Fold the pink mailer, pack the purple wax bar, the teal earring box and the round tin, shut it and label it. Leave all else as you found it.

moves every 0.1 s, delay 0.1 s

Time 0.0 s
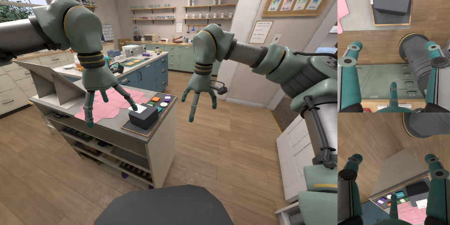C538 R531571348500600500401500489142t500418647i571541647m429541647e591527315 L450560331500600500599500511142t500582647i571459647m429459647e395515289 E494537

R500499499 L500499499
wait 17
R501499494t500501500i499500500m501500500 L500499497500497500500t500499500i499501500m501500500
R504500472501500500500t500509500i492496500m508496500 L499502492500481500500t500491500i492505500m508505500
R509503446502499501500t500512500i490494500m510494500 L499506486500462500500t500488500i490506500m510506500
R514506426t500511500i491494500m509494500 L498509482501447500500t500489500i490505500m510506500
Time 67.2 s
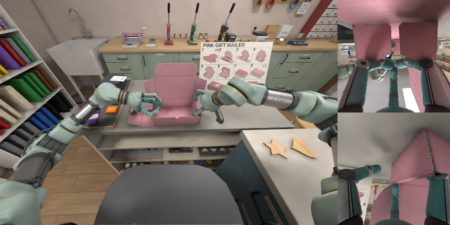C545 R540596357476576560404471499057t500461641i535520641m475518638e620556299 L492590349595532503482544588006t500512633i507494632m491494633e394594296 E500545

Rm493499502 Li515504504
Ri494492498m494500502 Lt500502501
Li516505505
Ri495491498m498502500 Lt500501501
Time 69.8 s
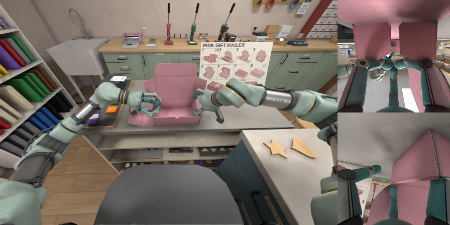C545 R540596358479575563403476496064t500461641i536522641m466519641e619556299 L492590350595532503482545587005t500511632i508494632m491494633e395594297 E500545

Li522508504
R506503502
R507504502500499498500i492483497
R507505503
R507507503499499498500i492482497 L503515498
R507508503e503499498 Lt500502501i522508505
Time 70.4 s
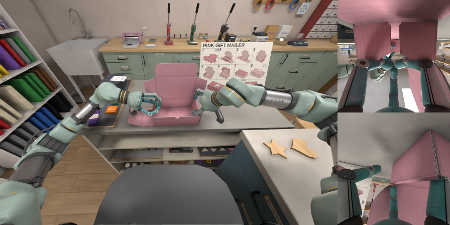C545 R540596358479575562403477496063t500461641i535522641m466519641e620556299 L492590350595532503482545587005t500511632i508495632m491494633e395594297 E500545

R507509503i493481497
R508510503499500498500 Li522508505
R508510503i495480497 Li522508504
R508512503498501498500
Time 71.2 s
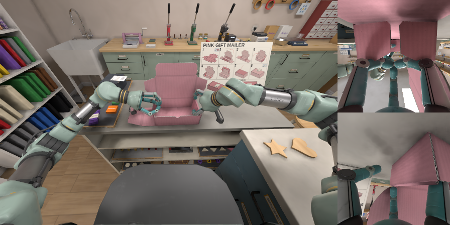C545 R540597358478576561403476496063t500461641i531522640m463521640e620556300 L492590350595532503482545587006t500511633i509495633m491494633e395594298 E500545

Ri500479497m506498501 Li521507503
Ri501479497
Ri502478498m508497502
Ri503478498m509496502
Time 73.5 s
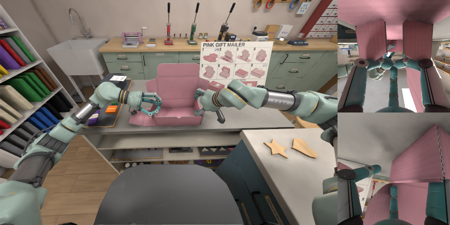C545 R541595358479573565403478493064t500461641i540514641m467519641e620555298 L492590350595532503482545587006t500511633i510494633m491494633e395594297 E500545

R506503500499500498500i491486495
R506504499498500499500i490487495
R507506499498501499500
R507507499498501499500i491488495
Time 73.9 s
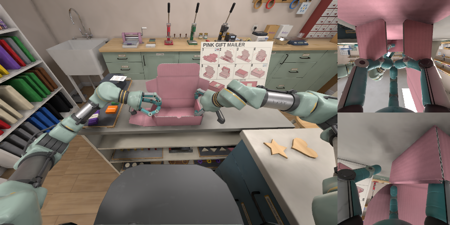C545 R541596358479573565403478494063t500461641i537515641m467519641e620555298 L492590350595532503482545587006t500511632i510494634m491494633e395594297 E500545

R506508499498501499500i491489496 Li518508503
R506508499497501499500i491489496
R506509500i492490497 L503516498t500502501
R506511500497501499500i493491497 L504516498i518508503
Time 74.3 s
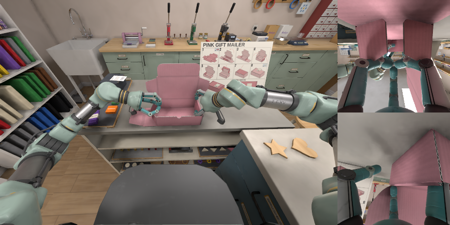C545 R542597358480575563403477496061t500461641i533516640m466520641e620556299 L492590350595532503482545587006t500511632i510494633m491494633e395594297 E500545

R506513500497501499500i494491497 L505516498
R506515501496501499500i495491497 L506515498i518508503
R505517501i496491497m503497501 L508515498
R505517502496500498500i497492497m505496501
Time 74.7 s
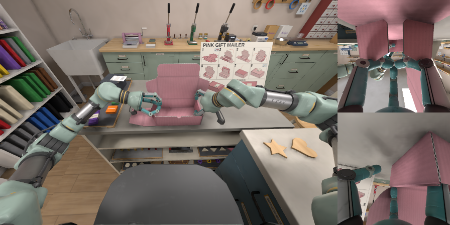C545 R542598358480576562403476497063t500461641i531517640m463522640e620556299 L492590350595533503482545587005t500511632i509495633m491494633e395594298 E500545

Ri498492498
Ri499493499m508495502
Ri500493499m509494502 Li519506504
R506515501i500494500m511493502 Li519505504
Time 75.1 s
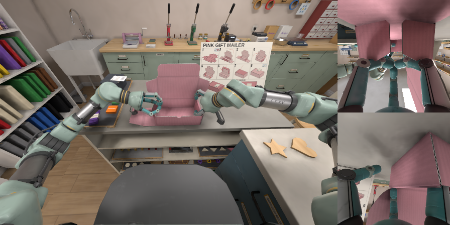C545 R542598358479576561403476497064t500461641i530517639m461523640e620557299 L493590350594533503482545587005t500511632i508496633m491494633e396594298 E500545

Ri501494500m512493501
Ri502494500m513492501 Li520505504
Ri502495500m514491500 Li520504504
Ri502495500m515490500 Lt500501502
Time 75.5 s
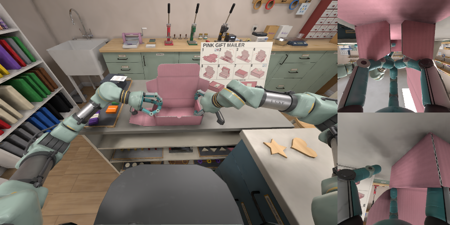C545 R542598358479576562403476497064t500461641i531518640m461523641e620557299 L493590350595533502482545587005t500511632i508496633m491494633e396594298 E500545

Ri503495500m516490500
Ri503496500m517489499 Li521503504
Rm517489499
Rm518488498 Lt500501500
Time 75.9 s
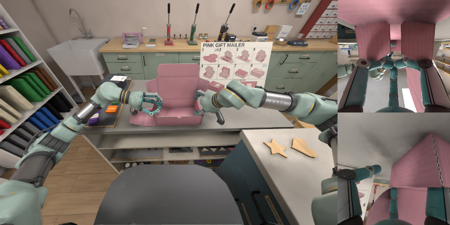C545 R542598358479576562403476497064t500461641i532518640m462523642e620557299 L493590350595533502482546587004t500511634i508496632m491494633e396594298 E500545

Ri503497500m518488498
R505513500494501499500m519487497 Li522503505
R502506500492502502500 Lt500502500
R500498499488502504500i502498500m520486496e496491504 Lt500502500i522503505
R498490498484501502500m520486496 Li522502505
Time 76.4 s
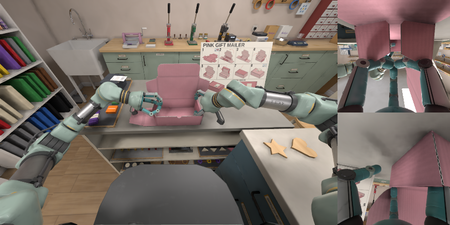C545 R542598358479576562403475498065t500461641i534517641m463522642e620557299 L493590350595533502482546587004t500510633i508496632m491494633e396594298 E500545

R497481496483499499500t500503497i499502500m508494499 Li522503505
R495467493485495497500t500511492i499503500m501499500 Lt500503501i522503505
R494460492490493496500t500511492i499503500m496503500 Li522503505
R495465494495494497500t500508495i499502500m494504501 Lt500503501
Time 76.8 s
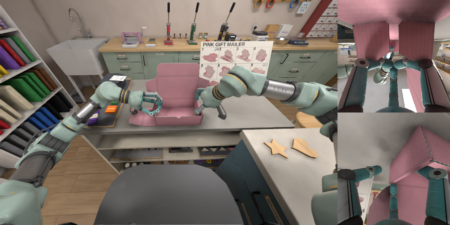C545 R540593356478584549403474501055t500465638i535517641m472516641e618551300 L493590350594533502482545587005t500510632i509495632m491494633e395594297 E500545

Lt500503501
Rt500502500
Rt500499503i496498499m503498499
Rt500490506i499500499m500500499
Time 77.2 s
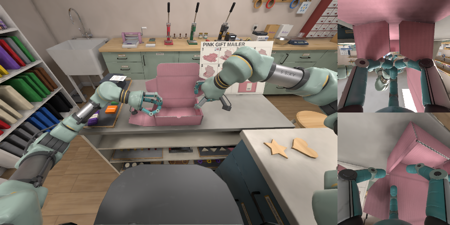C545 R539585355478587544403477497054t500473633i534519641m466520642e616544301 L493590350594533502482545587006t500511632i509495632m491494633e395594297 E500545

Rt500497501i492496492m507496491 Lt500503502
Rt500505497i491495493m508495491 Li521503506
Ri491495494m509495493
R501500501i493495498m508495497
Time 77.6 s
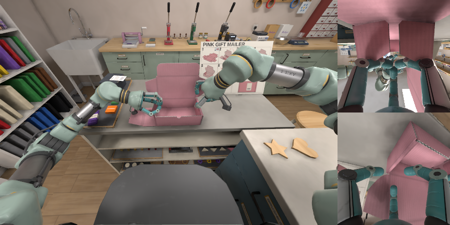C545 R539585355478587544403477497046t500470635i527516635m472516636e616544301 L493590349594533502482545587006t500511633i509495633m491494633e395594297 E500545

Ri489493499m510494499 Lt500502501i521503505
Rt500501500i489493500m511494500
Rt500502500i489494500m511494500
Rt500504500i495497500m505497500 Li520503504
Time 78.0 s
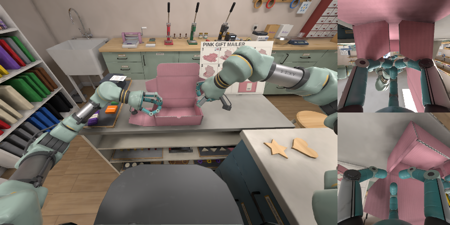C545 R539585355478587544403477497026t500475633i516509633m483510633e616544301 L493589350594533503482545587006t500511633i510495633m491494633e395594297 E500545

Rt500512500i496498499m505497499
Rt500512500
Rt500504497i492495494m509495494
Rt500507493i486492489m515492489 Lt500502501
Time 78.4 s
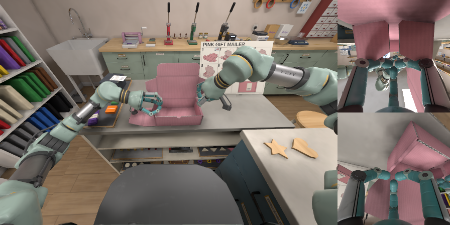C545 R539585355478587544403477497009t500485633i510506633m490506633e616544301 L493590350594533503482545588006t500511633i510495633m491494633e395594297 E500545

R492500497495503500500t500501499i499499499m501499499 L503512497i519503504
R475500492486511499500t500506499i495499497m505498497 L503504498
R460501488477518499500t500502502i499502501m500501501 L503495498
R453502486472523498500t500498502i502503502m497502502 L503484498
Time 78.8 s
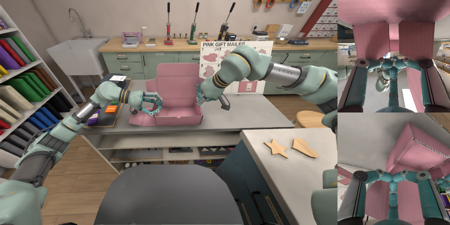C545 R537585354479589541403477502001t500489630i507502630m494503630e613544303 L493589350594533502482545587006t500511633i510495633m491494633e395593297 E500545

R457503487470525498500t500499502i503503502m497502502 L502475495t500499500i515502503
R467504488469526498500m497502502 L501468493t500498499i509503501
R478507491473522499500 L493465490t500507499i502495498m492496500
R489514495483514500500i501501501 L481469488t500516500i501490497m485492500
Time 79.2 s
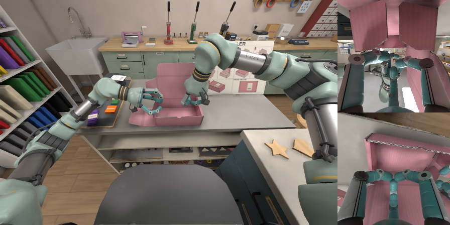C546 R524587349489598514407484534005t500489632i509505632m491505632e595539313 L494583348595531502483546587017t500512633i527498637m491494633e395591298 E500545

R496523497492507500500 L463476487t500521502i506486501m479488505
R499532498 L445485488t500518507i507486506m481489508
R500537499 L437492492493495504500t500513507
R500539499500500500500 L441497496476485512500
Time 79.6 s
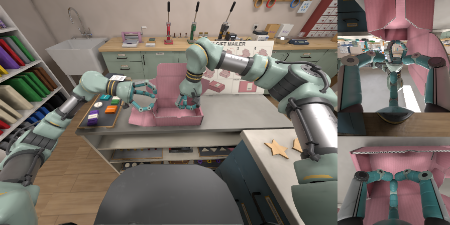C546 R521593347490599500412491547006t500489632i510506633m490505632e589543316 L484575345595531503482545588049t500532635i531486637m472484637e388587294 E500545

R501536499 L451501501461475520500t500503502
R502531499 L462506504451468525500t500504502
R504526499 L470510506447465528500t500501500
R506522499 L477514506446464529500t500499499
